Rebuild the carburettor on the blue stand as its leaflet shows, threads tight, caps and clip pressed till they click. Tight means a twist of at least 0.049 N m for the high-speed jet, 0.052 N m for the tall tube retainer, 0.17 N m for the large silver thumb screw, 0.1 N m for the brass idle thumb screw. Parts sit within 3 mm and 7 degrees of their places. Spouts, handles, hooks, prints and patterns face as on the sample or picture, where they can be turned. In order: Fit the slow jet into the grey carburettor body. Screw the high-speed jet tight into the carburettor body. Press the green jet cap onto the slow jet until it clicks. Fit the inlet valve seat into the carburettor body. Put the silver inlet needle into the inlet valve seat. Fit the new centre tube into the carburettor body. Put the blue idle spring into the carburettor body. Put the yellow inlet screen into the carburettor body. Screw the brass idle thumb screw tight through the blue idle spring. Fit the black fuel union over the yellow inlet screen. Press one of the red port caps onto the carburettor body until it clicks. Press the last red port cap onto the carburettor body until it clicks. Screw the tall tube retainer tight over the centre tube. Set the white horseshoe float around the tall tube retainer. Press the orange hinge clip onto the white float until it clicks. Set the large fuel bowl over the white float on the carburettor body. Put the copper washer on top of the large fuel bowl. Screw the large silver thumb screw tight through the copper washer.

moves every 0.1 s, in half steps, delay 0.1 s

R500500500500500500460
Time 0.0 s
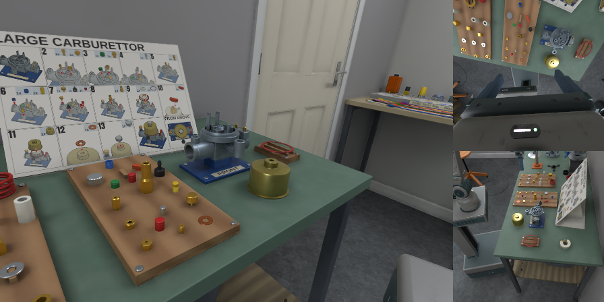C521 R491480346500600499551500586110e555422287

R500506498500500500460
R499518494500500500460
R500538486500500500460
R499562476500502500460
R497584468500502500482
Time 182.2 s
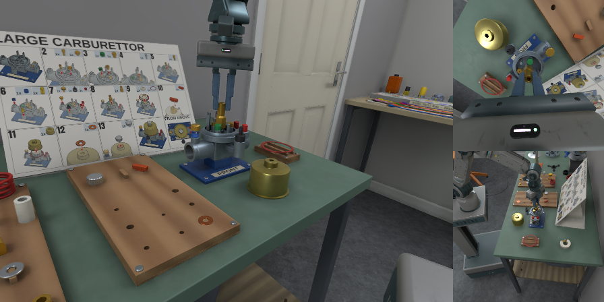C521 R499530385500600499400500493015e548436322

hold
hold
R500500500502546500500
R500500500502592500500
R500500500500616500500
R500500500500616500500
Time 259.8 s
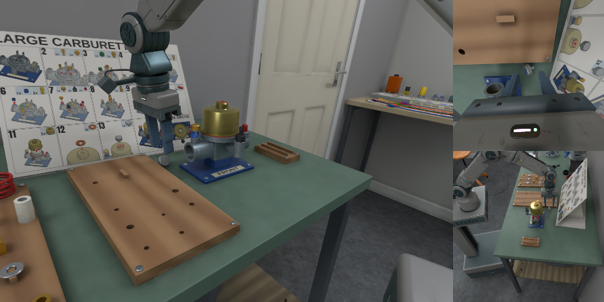C521 R467554383510599509430501571043e520453328

R500502500
hold
hold
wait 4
R502508500500498498500
R502516502
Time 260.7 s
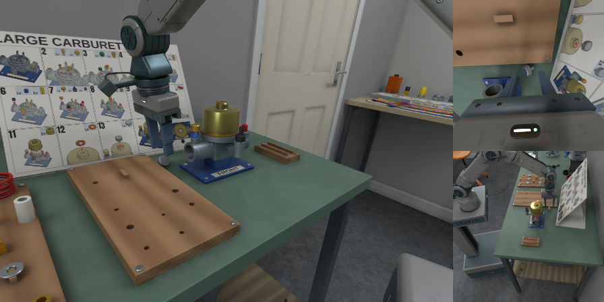C521 R467555383510599509430500572043e520454328

R502528502
R500534502500498500500
R500530500
R500522498
R500514498
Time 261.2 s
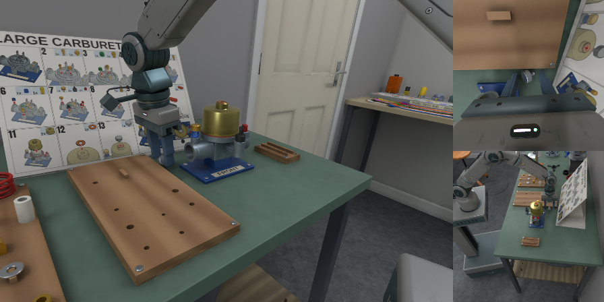C521 R468563383511599509429501570043e518457330

R500508500
hold
R502500500500500500483
hold
R500500500
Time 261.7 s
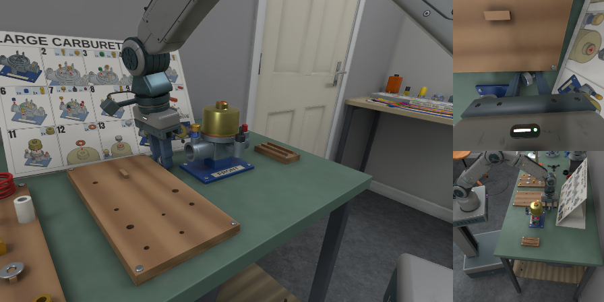C521 R468564383511599509429501570029e518457330

hold
R500498500
R500490500
R500476500500502500500
R499458496500506500500
R500450488500514500500
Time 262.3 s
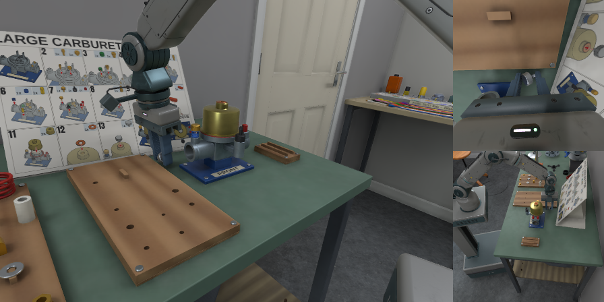C521 R468561383511599509430501571029e518456329

R502458471500534500500
R504476455500554500500
R502492445500572500500
R504500443500580500500
R505504447500580500500
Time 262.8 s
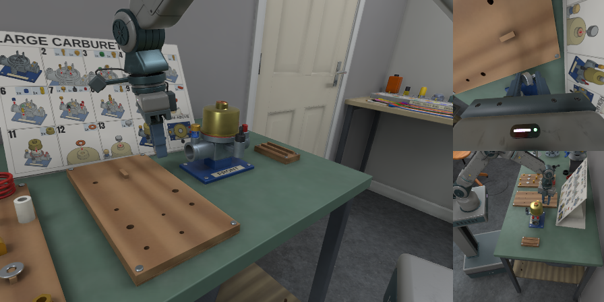C521 R469554372514599503472501596029e518450321

R503504451500574500500
R502508455500566500500
R500508460500556500500
R501510465500544498500
R502510469500534498500
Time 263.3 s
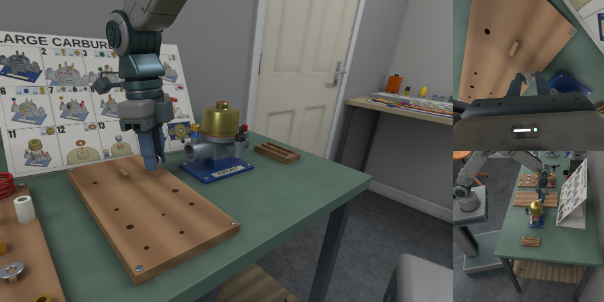C521 R469555362514599496524500597029e516448316

R501510478500526500500
R500510484500518500500
R501508492
R502506498500504500500
R500502500
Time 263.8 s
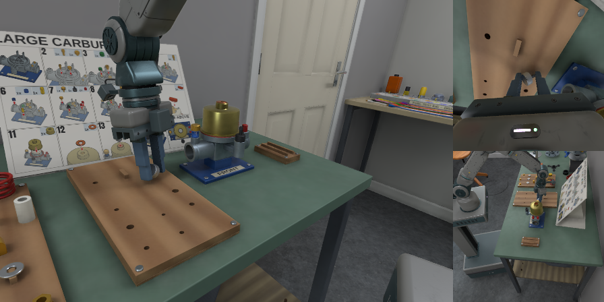C521 R469558357514599494540500592029e514448314

hold
R500500500
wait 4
R500502500
R500506500
R500510500
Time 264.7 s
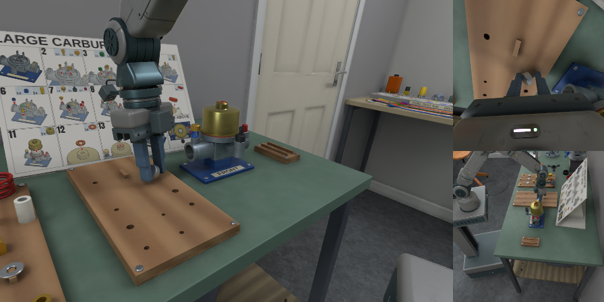C521 R470558357514599494541500591029e514448314

R500510500
R500508500
R500500500
hold
hold
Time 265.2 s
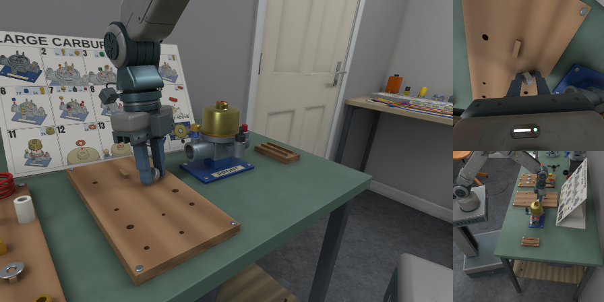C521 R469560357514599494541500591029e514448314

hold
hold
hold
R500500500500500500509
hold
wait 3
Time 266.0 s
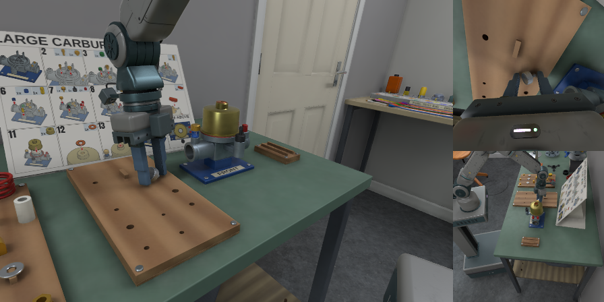C521 R469560357514599494541500591038e514448314

hold
hold
hold
hold
hold
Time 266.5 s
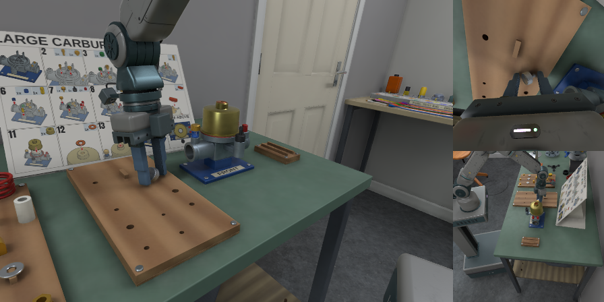C521 R469560357514599494541500591038e514448314

hold
R500488500
R500474500500498500500
R501456496497490494500
R503450492496476486500
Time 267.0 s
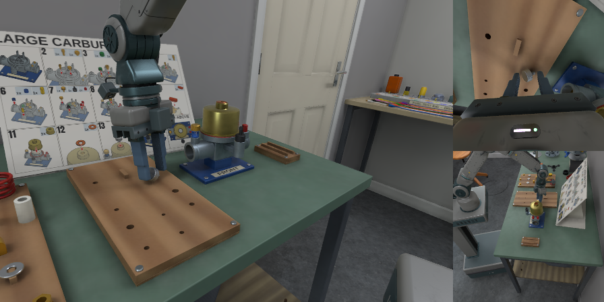C521 R470556357514599494540500592038e515447314

R502458486494454475500
R501472482493436465500
R502484484496424458500
R502490488502422455500
R501492490508422456500
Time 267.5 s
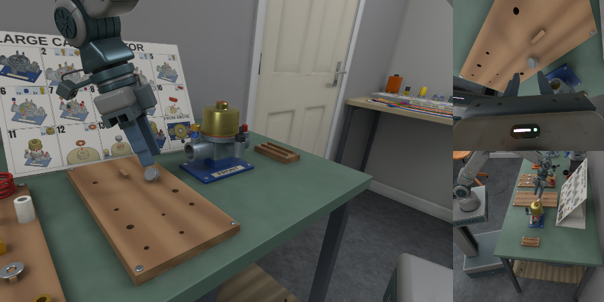C521 R470548354541591504491500600038e510449310

R499496492514422458500
R495500495521424461500
R493506495523426464500
R492512497524434472500
R492516499523442479500
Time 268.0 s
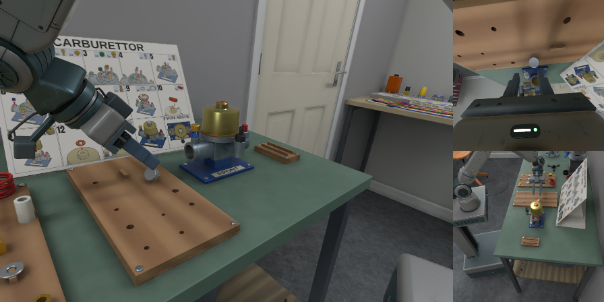C521 R469548352552570550430500572038e502451298

R492518501520454485500
R492520501516464488500
R496518501513474492500
R498516500510482497500
R500510500506490499500
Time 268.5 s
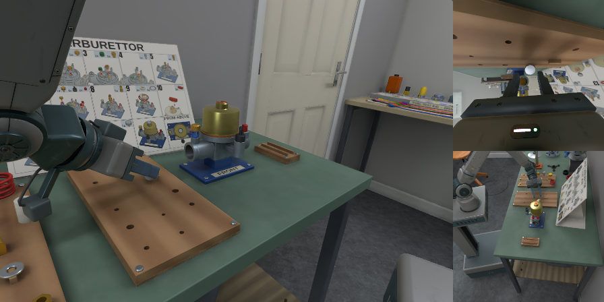C521 R468553352536554576410500543038e498453287

R498506500502494500500
hold
R500500502
hold
hold
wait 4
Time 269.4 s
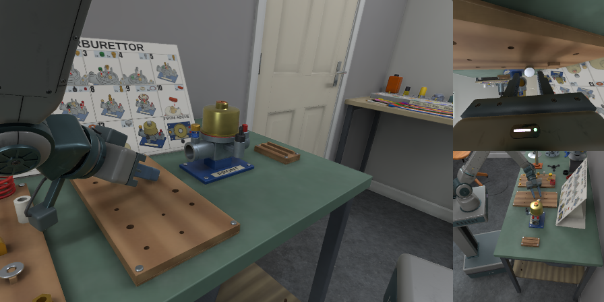C521 R467554353534553577409500540038e497453287

hold
R501502504500502500500
R501506508498502500500
R504508514496502501500
R504510516496502501500
R506510515
R506510513
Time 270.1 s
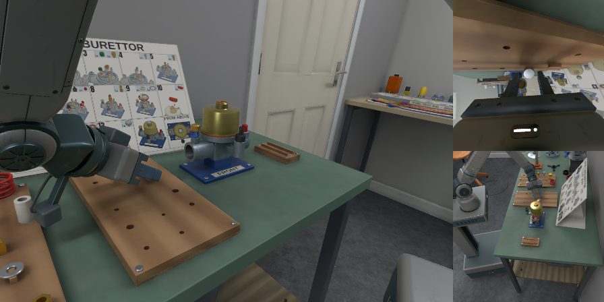C521 R468555355535555576409500542038e497454289

R505508509
R503504508
R501502504
R500500502
hold
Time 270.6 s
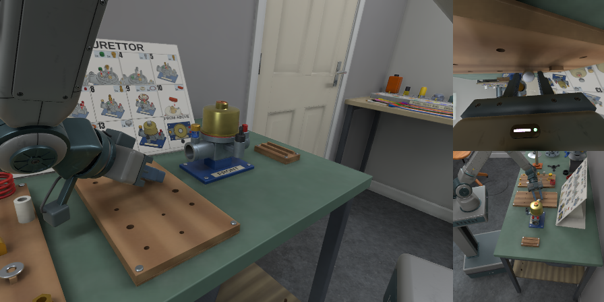C521 R469557357535555576409501542038e497455290

R500500500500500500482
hold
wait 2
R500500500500500502494
R500496500
R500490500500500500500
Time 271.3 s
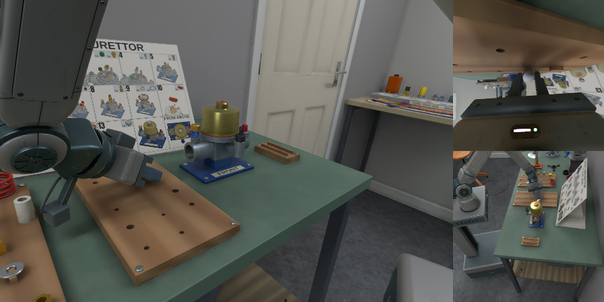C521 R469557357535555576409500542024e497455290

R502480500
R502472500
R502470502498500500500
R505468505496498503500
R512456514489492506500
